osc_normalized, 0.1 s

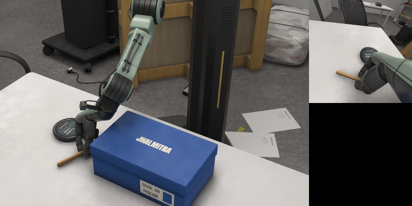R 483 502 26, 26 34 -90, 33 -91 -25, 6, tips 20 39 149, 21 74 150, 8 52 89, -13 49 80. Camera 523 1630 1000, -19 -79 -58, -97 23 0

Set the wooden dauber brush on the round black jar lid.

[0.003, 0.001, -0.006, 0.000, 0.000, 0.000, 1.00, 0.000, 0.007, 0.000, 0.001, -0.008, 0.000, 0.000, 0.000, 0.000, 0.000, 0.000, 0.000]
